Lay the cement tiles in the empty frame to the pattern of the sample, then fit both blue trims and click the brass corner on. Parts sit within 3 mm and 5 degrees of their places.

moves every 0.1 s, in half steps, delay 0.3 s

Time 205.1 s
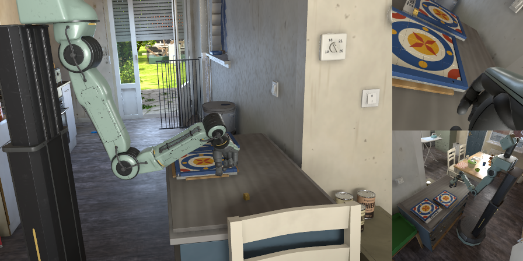C516 R523637571500600501547500588011t523535629i524577630m508552589r486548579e435612548

R550508421497550499500
R537512444497536499500
R523514465497522499500
R510510486497510499500
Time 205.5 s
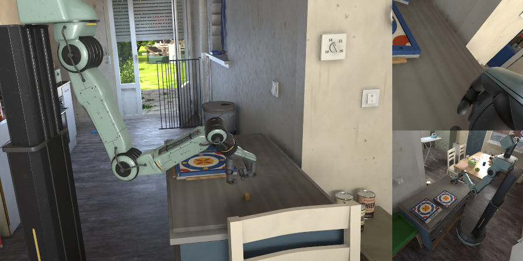C516 R536637549499600501581500558011t523535629i524577630m508552589r486548579e436612544

hold
hold
hold
R499518498500502500500
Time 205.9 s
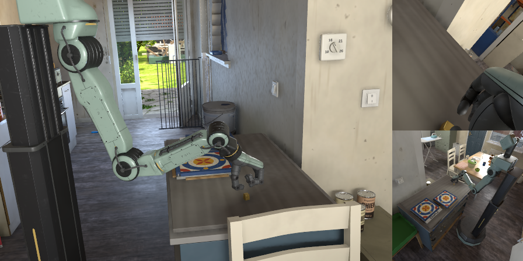C516 R541640543500600500589500546011t523535629i524577630m508552589r486548579e437611543

R499534498
R499534498500502500500
R500524500t500502500i500498500
R498514501t499505500i500495500
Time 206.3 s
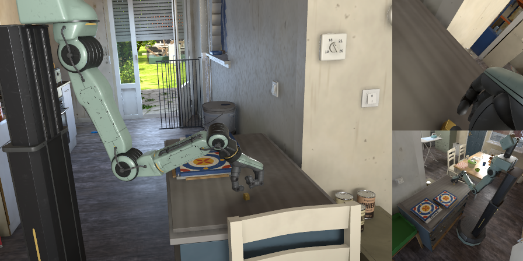C516 R541642543500600500589500545011t523535629i524577630m508552589r486548579e437611543

R498508501
R500504500t500503500i501495500
Ri501495500
Rt501501498i501496498
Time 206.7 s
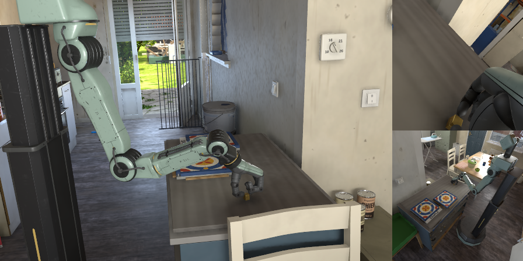C516 R540647543500600500590500544006t522538629i524574631m508552589r486548579e435612543

Rt502511494i502489493m500500497r500500497
Rt503520489i504482488m500499496
Rt503522488i504480487r500500496
Rt503525487i505478487m500500496r500500497
